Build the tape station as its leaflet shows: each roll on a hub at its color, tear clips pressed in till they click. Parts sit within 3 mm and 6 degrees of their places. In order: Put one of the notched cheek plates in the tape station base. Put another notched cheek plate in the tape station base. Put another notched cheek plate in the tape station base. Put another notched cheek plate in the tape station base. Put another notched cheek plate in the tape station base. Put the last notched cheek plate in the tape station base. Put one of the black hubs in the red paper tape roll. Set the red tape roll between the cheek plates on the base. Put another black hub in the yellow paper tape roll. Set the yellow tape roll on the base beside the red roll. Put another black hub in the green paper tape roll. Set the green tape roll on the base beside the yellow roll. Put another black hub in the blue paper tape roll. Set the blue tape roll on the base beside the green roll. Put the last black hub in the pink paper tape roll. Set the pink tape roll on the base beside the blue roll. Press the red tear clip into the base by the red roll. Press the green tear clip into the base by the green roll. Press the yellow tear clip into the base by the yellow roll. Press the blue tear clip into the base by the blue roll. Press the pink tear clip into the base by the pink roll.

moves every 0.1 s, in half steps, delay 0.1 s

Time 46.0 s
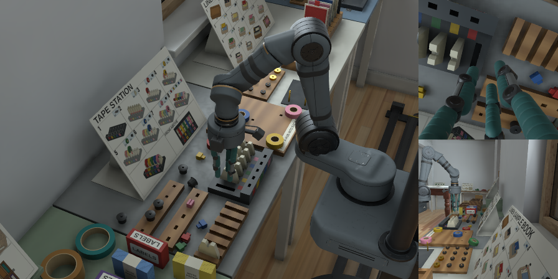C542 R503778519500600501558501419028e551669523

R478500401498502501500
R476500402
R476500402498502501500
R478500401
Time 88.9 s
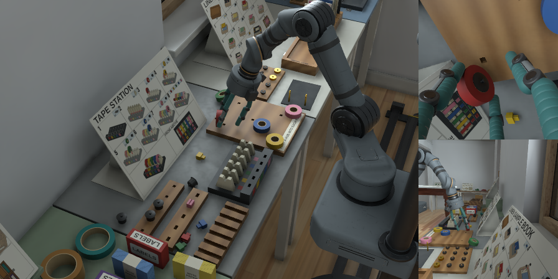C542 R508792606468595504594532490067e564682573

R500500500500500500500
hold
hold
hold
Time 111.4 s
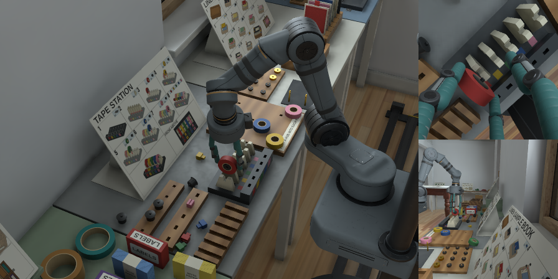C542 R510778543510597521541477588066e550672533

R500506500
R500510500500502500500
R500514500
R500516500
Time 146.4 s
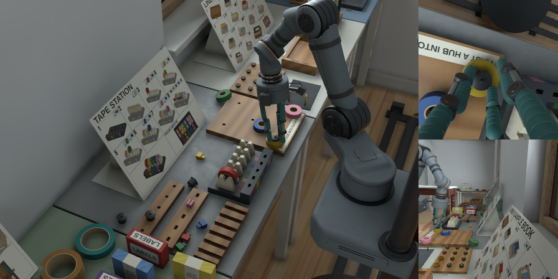C542 R548792583513597478554475420043e565676569

R500496500500500500537
R500476500
R502456499500502500500
R500452500498512501500
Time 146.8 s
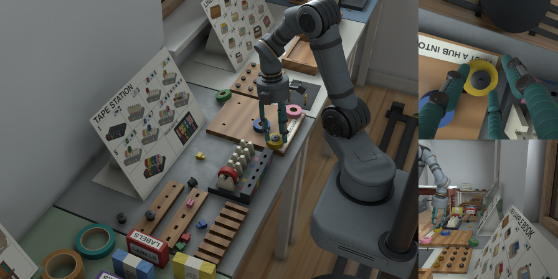C542 R548788583513597479554475420061e568675566

R500462500497524499500
R500482500496534501500
R500496500496536501500
R501500502496536501500
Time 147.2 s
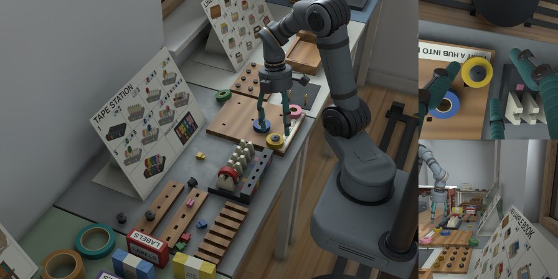C542 R548781583507596474534473410080e571673565

R498500501496538501500
R500500500496538501500
R500500500496536501500
R498500501494536502500
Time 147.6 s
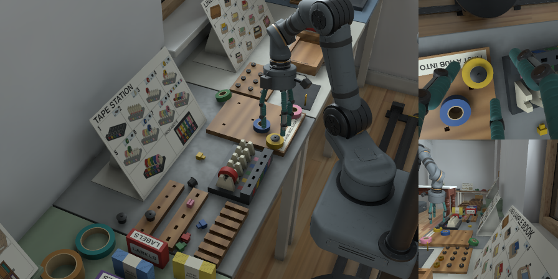C542 R548781583499595470507470405080e574673567

R498500501493534500500
R500500500492534498500
R500500500492536498500
R500500500490536500500
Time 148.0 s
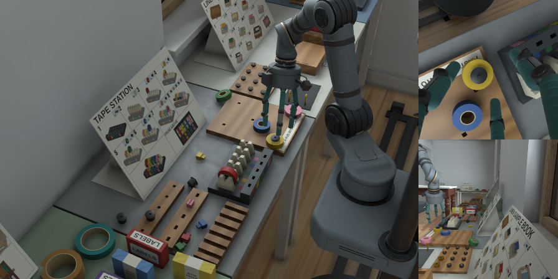C542 R548781583491594466485465408080e577674569

R500498500489534498500
R500498500489534498500
R498500501489534498500
R500500500489536498500
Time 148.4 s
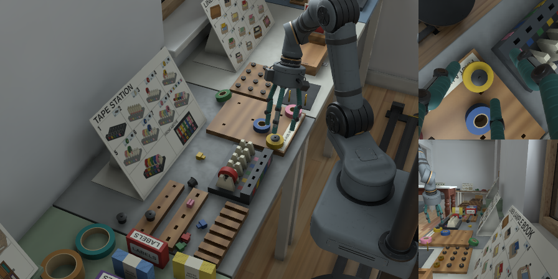C542 R548781583483591462460458418080e579674572

R500500500489534498500
R500500500488534496500
R498498501485532496500
R498498501485532496500
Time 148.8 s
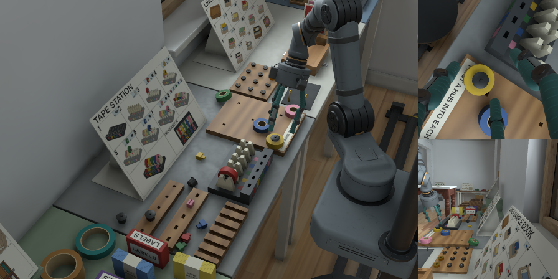C542 R548781583474587459439452436080e581675574

R498500501484532494500
R500500500482532495500
R501500502483532497500
R500498500483532497500
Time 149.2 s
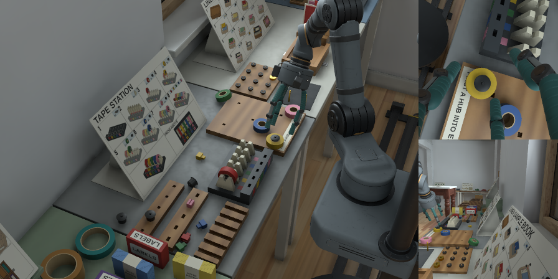C542 R548781583467583455425448460080e584677578

R500498500484532494500
R498500501484530494500
R498500501479528495500
R500498500477528494500
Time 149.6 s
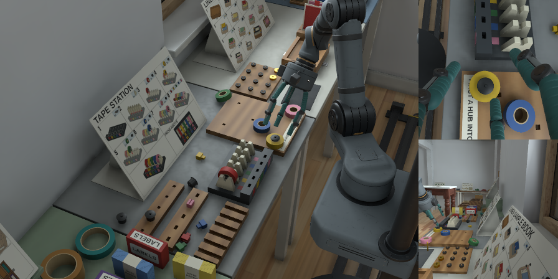C542 R548781583459578453416448486080e586679581

R501498502478530493500
R500498500478528493500
R500500500478528493500
R498500501478528493500
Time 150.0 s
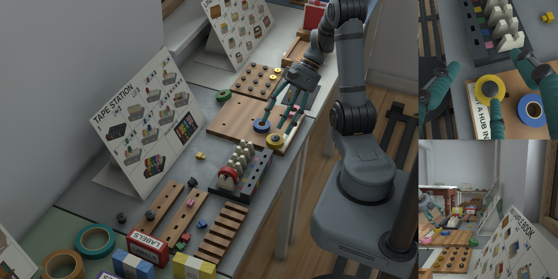C542 R548780584452572450413452514080e589681586

R498498501478528493500
R501498502477528494500
R500498500475526493500
R500500500475524493500
